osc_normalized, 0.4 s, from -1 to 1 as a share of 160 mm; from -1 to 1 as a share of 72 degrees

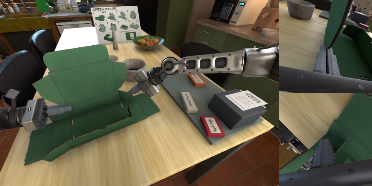R 505 -82 48, 24 71 -66, -50 -49 -71, 0. L 482 168 52, 19 -97 -16, -98 -20 3, 2. Base. Head -15 42. Camera 120 -22 397, 72 -19 -67, -26 -97 0

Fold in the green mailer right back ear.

[-0.113, 0.334, 0.001, -0.039, -0.133, 0.087, 1.00, 0.000, 0.000, 0.000, 0.000, 0.000, 0.000, 1.00, 0.000, 0.000, 0.000, 0.000, 0.000]
